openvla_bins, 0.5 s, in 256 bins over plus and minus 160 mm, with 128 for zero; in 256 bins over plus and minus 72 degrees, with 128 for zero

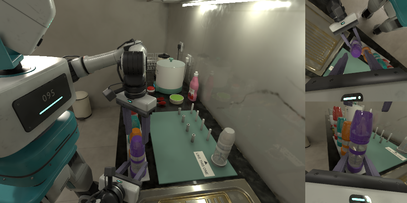R -59 250 618, 31 -14 94, 94 19 -28, 53. L -56 119 541, -2 86 51, -80 -32 51, 66. Base. Camera 589, 3 -86 -51

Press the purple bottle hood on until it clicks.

128 128 128 128 128 128 88 128 127 128 128 128 128 51 128 128 128
